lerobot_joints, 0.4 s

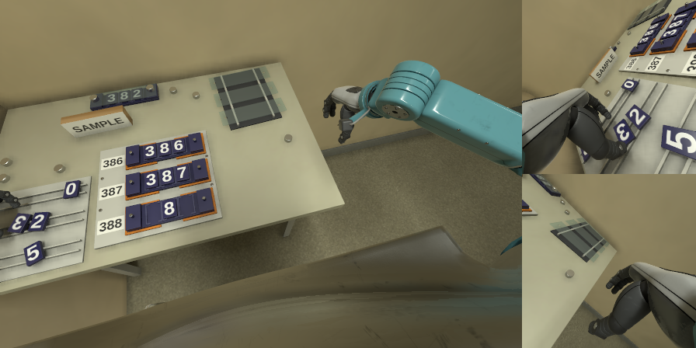R joints 27 59 -34 126 32 -73 49, 456 -289 98, 0 0 -100, 100 0 0, 66, tips 15 6 125, 21 87 125, 4 87 125. L joints 15 86 -38 95 99 -24 -23, 432 482 52, 1 -1 -100, -94 33 -1, 32, tips 15 -14 124, 15 -79 125, 6 -44 74. Torso joints 300. Base. Camera 134 -16 556, 46 -12 -88, -25 -97 0
{"right_j1.pos": 26.9, "right_j2.pos": 59.2, "right_j3.pos": -33.5, "right_j4.pos": 125.6, "right_j5.pos": 32.5, "right_j6.pos": -73.2, "right_j7.pos": 49.5, "right_grip.pos": 69, "right_thumb_x.pos": 15.0, "right_thumb_y.pos": 6.0, "right_thumb_z.pos": 124.5, "right_index_x.pos": 20.9, "right_index_y.pos": 87.3, "right_index_z.pos": 125.5, "right_middle_x.pos": 3.7, "right_middle_y.pos": 87.0, "right_middle_z.pos": 125.4, "left_j1.pos": 15.0, "left_j2.pos": 86.4, "left_j3.pos": -37.5, "left_j4.pos": 95.4, "left_j5.pos": 99.2, "left_j6.pos": -24.2, "left_j7.pos": -23.5, "left_grip.pos": 34, "left_thumb_x.pos": 15.2, "left_thumb_y.pos": -14.1, "left_thumb_z.pos": 124.1, "left_index_x.pos": 15.4, "left_index_y.pos": -79.4, "left_index_z.pos": 125.4, "left_middle_x.pos": 6.5, "left_middle_y.pos": -43.6, "left_middle_z.pos": 73.7, "t1.pos": 299.9, "forward.pos": 0.0, "left.pos": 0.0, "turn_left.pos": 0.0}

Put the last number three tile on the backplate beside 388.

{"right_j1.pos": 26.9, "right_j2.pos": 59.1, "right_j3.pos": -33.5, "right_j4.pos": 125.6, "right_j5.pos": 32.5, "right_j6.pos": -73.2, "right_j7.pos": 49.5, "right_grip.pos": 69, "right_thumb_x.pos": 15.0, "right_thumb_y.pos": 5.8, "right_thumb_z.pos": 124.6, "right_index_x.pos": 20.9, "right_index_y.pos": 88.0, "right_index_z.pos": 125.5, "right_middle_x.pos": 3.8, "right_middle_y.pos": 86.9, "right_middle_z.pos": 125.4, "left_j1.pos": 15.0, "left_j2.pos": 85.7, "left_j3.pos": -37.6, "left_j4.pos": 95.0, "left_j5.pos": 98.9, "left_j6.pos": -24.3, "left_j7.pos": -23.9, "left_grip.pos": 34, "left_thumb_x.pos": 15.3, "left_thumb_y.pos": -13.9, "left_thumb_z.pos": 124.1, "left_index_x.pos": 15.5, "left_index_y.pos": -78.9, "left_index_z.pos": 125.1, "left_middle_x.pos": 6.5, "left_middle_y.pos": -43.6, "left_middle_z.pos": 73.9, "t1.pos": 299.9, "forward.pos": 0.0, "left.pos": 0.0, "turn_left.pos": 0.0}
